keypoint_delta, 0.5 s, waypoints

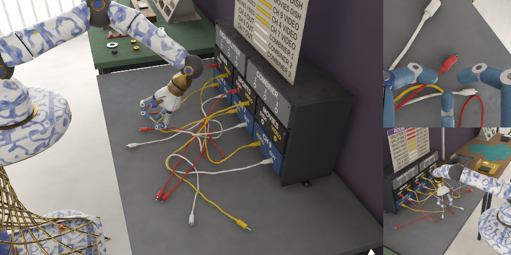R -140 763 1043, -55 84 3, -36 -27 90, 28, tips 0 -22 133, 19 11 133, -19 11 132. Base. Camera 1628, 0 60 80, 100 1 0

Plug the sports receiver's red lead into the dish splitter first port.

R469533506503501492496501489t500500500i500500500m500500500 B500500500
